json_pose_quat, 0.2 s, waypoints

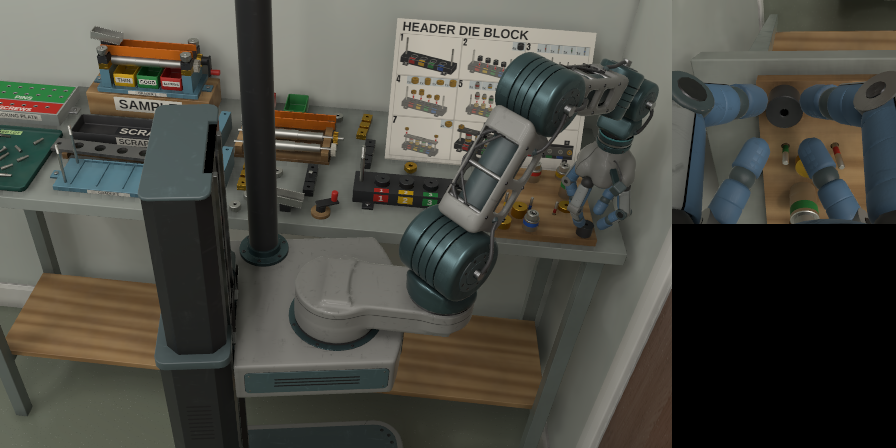R 562 214 67, 0 0 -100, -57 82 0, 39, tips 0 -29 157, 29 0 157, 0 29 157, -29 0 157. Base. Camera -25 -837 963, 7 75 -65, 100 -7 3
{"arm": {"position": [0.562, 0.214, 0.067], "rotation": [0.001, -0.297, 0.955, 0.001], "gripper": 0.039, "thumb": [0.000, -0.029, 0.157], "index": [0.029, 0.000, 0.157], "middle": [0.000, 0.029, 0.157], "ring": [-0.029, 0.000, 0.157]}, "base": [0.000, 0.000, 0.000]}

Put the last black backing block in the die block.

{"arm": {"position": [0.561, 0.214, 0.050], "rotation": [0.002, -0.297, 0.955, 0.001], "gripper": 0.029, "thumb": [0.000, -0.024, 0.157], "index": [0.025, 0.000, 0.157], "middle": [0.000, 0.024, 0.157], "ring": [-0.024, 0.000, 0.157]}}
